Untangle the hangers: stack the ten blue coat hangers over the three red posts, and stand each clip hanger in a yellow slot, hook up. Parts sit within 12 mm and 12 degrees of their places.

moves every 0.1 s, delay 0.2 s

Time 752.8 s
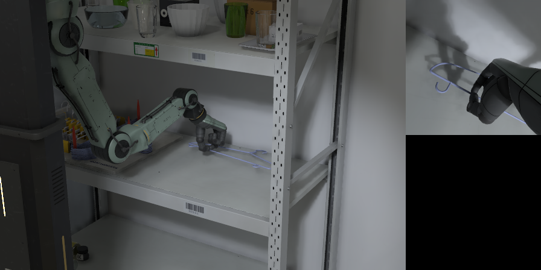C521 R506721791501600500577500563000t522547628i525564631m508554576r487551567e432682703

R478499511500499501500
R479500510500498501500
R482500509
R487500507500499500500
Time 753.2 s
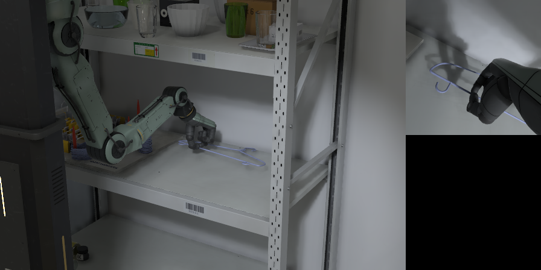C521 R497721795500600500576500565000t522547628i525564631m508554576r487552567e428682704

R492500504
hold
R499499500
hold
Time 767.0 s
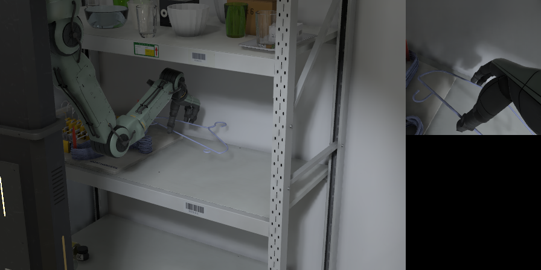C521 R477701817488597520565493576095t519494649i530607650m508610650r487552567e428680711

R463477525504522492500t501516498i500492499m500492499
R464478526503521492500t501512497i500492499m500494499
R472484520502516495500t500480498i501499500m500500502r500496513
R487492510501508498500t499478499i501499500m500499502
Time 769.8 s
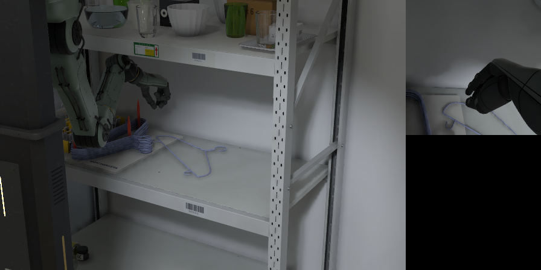C521 R459689831511596526587478544008t519542649i531568650m508569650r487548580e414677721

R526528486497496509500t500489500i500511500m500511500
R533536482496494510500t500489500i500511500m500511500
R535539480496492509500t500489500i500511500m500511500
R531537480496490505500t500489500i500511500m500510500
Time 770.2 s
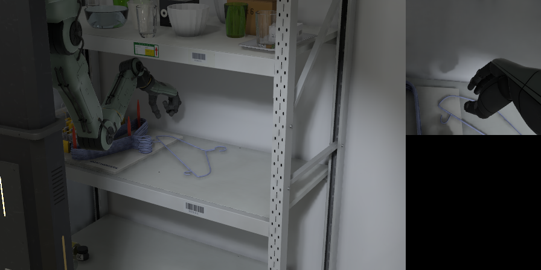C521 R469700825498598522586491550036t519529649i531583650m508584650r487548580e421679717

R525532482497490501500t500489500i500511500m500510500
R516521488498493500500t500489500i500510500m500510500
R508511494499496500500t500489500i500510500m500511500
R504504498t500489500i500511500m500511500
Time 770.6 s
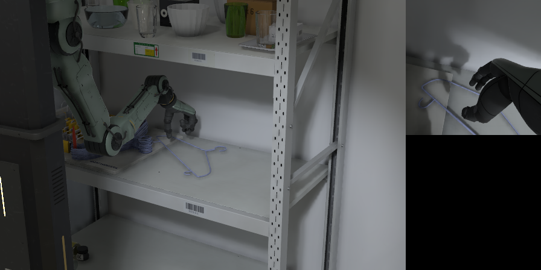C521 R480714817490598516578498562063t519515649i531598650m508597650r487548580e426680712

Rt500489500i500511500m500511500
Rt500489500i500511500m500511500
Rt500489500i500510500m500511500
Rt500490499i500509500m500510500
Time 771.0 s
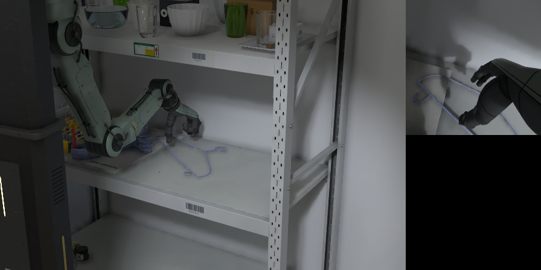C521 R481715816490598515577498563092t519500649i531612650m508612650r487548580e426680711

Rt501493499i500507500m500508500
hold
hold
hold
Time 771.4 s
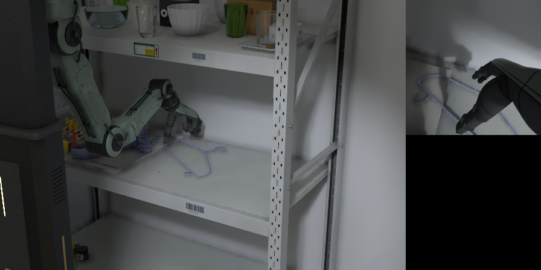C521 R481715817490598515578498563114t520490648i531623650m508623650r487548580e426680711

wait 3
R499506501
R498513502
R498519503
R498522503500500499500
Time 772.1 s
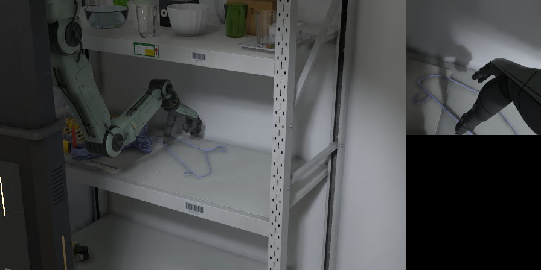C521 R480717817490598515578498563114t520489648i531621651m508624650r487548580e426680711

R498518502
R498511501
hold
R500501500
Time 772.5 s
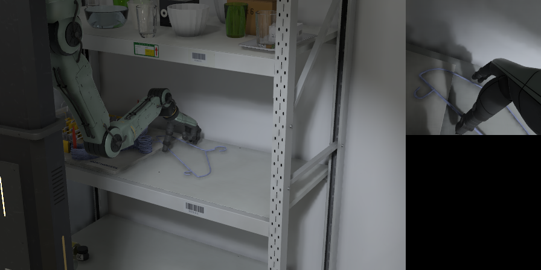C521 R480725818491598515577497563114t520489648i531621651m508624650r487548580e425681711

hold
hold
R500501500
R500502500
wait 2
Rt500505501i500499500m500497500
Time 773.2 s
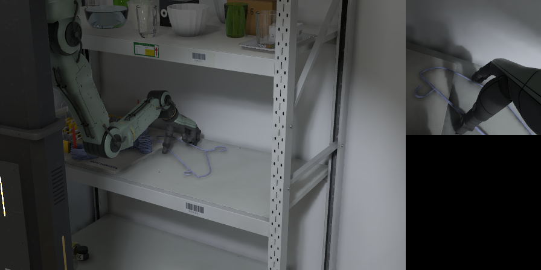C521 R479726818491598516578497563114t520489648i531621651m509624650r487548580e425681710

Rt500507501i500498500m500495500
Ri500499499
Rt499504499i500502498m499495500
Rt499504500i500504498m499495500
Rt499500500i500509498m500495500
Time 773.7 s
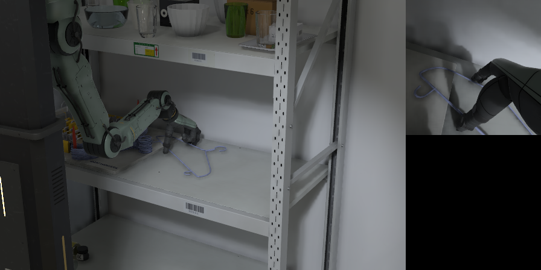C521 R479726818491598516577497563103t520495649i531615652m509620650r487548580e425681711

Rm500494500
Rt500499500m500494500
Rm500499501
Rt500510502i500498501m500496501r500500499
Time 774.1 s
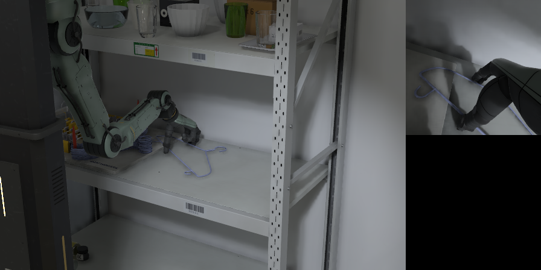C521 R480726818491598516578497563104t519495649i530620651m508616649r487548580e425681711

Rt500520502i500493501m500492500r500500496
Rt501527502i500490503m499487500
Rt500524501r500500496
Rt500523501i500494502m500485500r500500497
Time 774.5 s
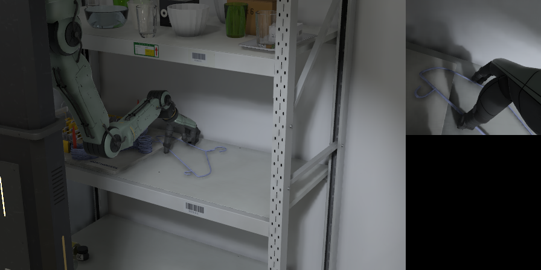C521 R479726818491598515577497563097t520499650i530615652m508616650r487548576e425681711

Rr500500497
Rr500501497
Ri499495501r500501497
hold
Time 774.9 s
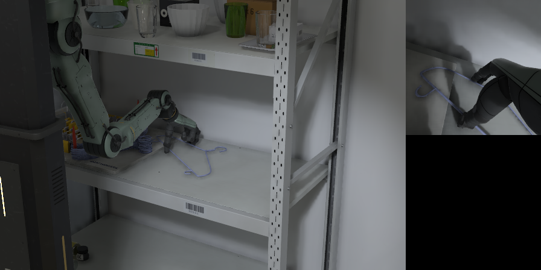C521 R479726818491598516577497563096t520500650i531614652m508616650r487549572e425681711

Rr500501497
hold
hold
R501498500t499522501r499502499
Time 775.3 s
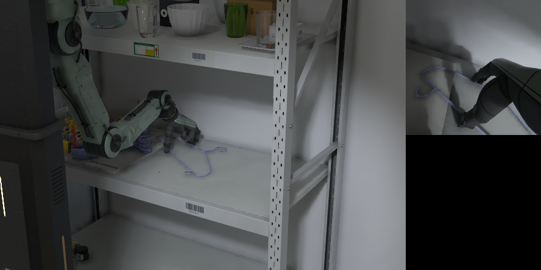C521 R479726818491598516577497563096t520500650i530615652m508616650r487550569e425681711

R502492499
R502484498
R501478497
R499476494
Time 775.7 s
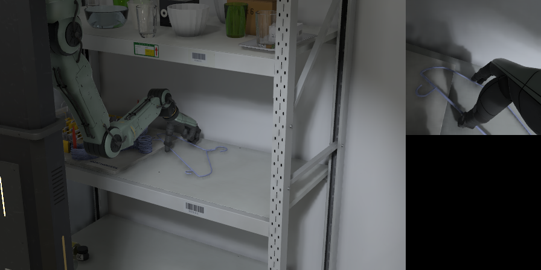C521 R480722818491598516578497563096t519501650i530615652m508616650r486552568e425681711

R498476493
R498478492
R498480492
R499484494
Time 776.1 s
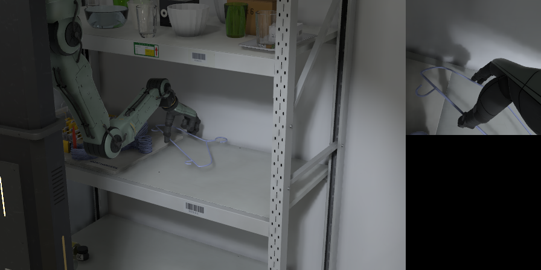C521 R479712815491598516578497563096t519501650i530615652m508616650r486552568e425681710

R499488496
R500493498
hold
R500500500
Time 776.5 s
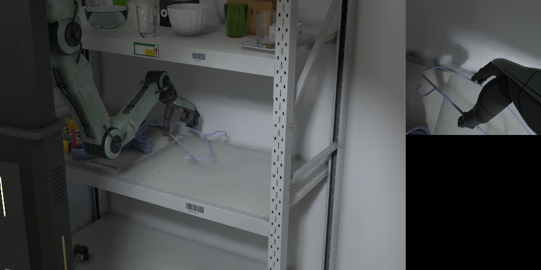C521 R479706813491598516578497563096t519501650i530615652m508616650r486552568e425681710

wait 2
R499500500500501500500
R499499501500502499500
R497495501501504497500
R494492502501506495500
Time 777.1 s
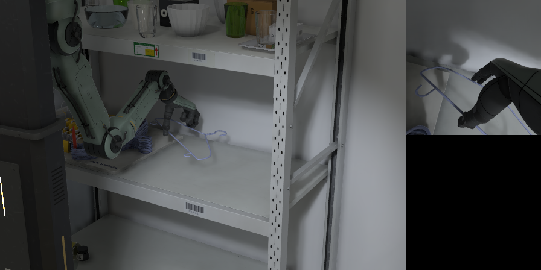C521 R479706813491598516578497562096t519501650i530615652m508616650r486552568e425681710

R492490502501509494500
R491489503501510493500
R491489503501511492500
R491489503501511492500
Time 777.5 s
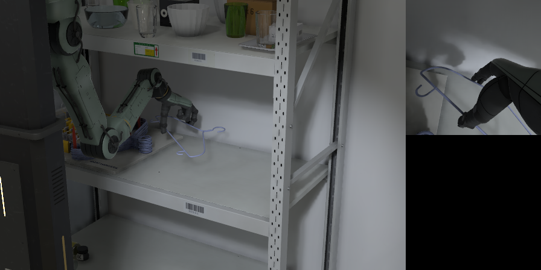C521 R477703813501598518584490553096t519501650i530615652m508616650r486552568e421682710

R491489503501511492500
R491488503501511492500
R491488503501510492500
R491489503501510492500
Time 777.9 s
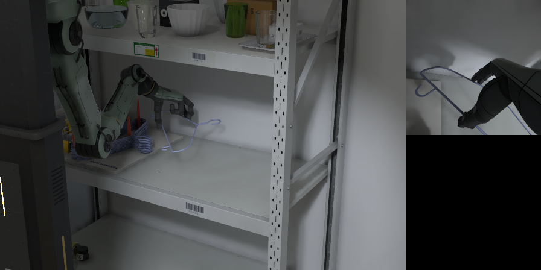C521 R473697815516597519590478537096t519501650i530615652m508616650r486552568e416681713

R492489504501511493500
R492490504501511493500
R491489503501511492500
R491489503501511492500
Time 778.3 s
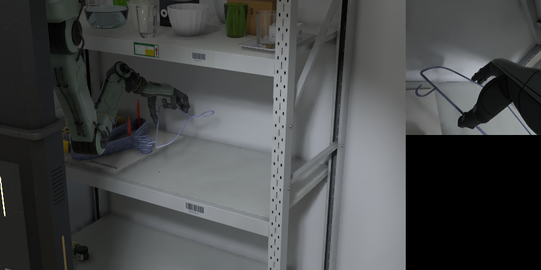C521 R470692816530594517592467521096t519501650i530615652m508616650r486552568e412679717

R491489504501510492500
R491489504501510492500
R492489504501511493500
R492489504501511493500
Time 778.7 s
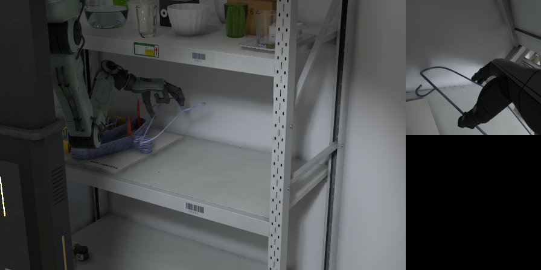C521 R467687817544589513589455506096t519501650i530615652m508616650r486552568e408676723

R491490504501511493500
R490491505501510494500
R487494508502508499500
R484497510502506504500
